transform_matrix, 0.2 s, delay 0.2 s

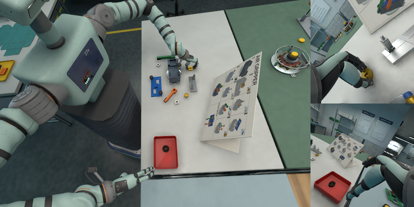R 387 -306 1086, 14 50 -85, 88 32 34, 81, tips 13 -10 103, 18 89 104, 3 90 105. L 452 388 873, 1 1 -100, -91 -41 -1, 30, tips 13 -11 105, 18 -53 106, 4 -53 106. Base. Camera 527 -308 1714, -24 40 -88, 94 31 -12
right matrix: -0.447 0.883 0.143 0.387 0.801 0.324 0.504 -0.306 0.398 0.340 -0.852 1.086; gripper: 0.081; thumb: 0.013 -0.010 0.103; index: 0.018 0.089 0.104; middle: 0.003 0.090 0.105
left matrix: 0.407 -0.913 0.011 0.452 -0.913 -0.407 0.005 0.388 0.000 -0.012 -1.000 0.873; gripper: 0.030; thumb: 0.013 -0.011 0.105; index: 0.018 -0.053 0.106; middle: 0.004 -0.053 0.106
base: 0.000 0.000 0.000

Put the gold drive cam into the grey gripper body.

right matrix: -0.447 0.883 0.143 0.387 0.801 0.324 0.504 -0.307 0.399 0.340 -0.852 1.086
left matrix: 0.407 -0.913 0.012 0.451 -0.914 -0.407 0.006 0.389 0.000 -0.013 -1.000 0.884; gripper: 0.015; thumb: 0.013 -0.021 0.104; index: 0.017 -0.048 0.105; middle: 0.004 -0.050 0.105
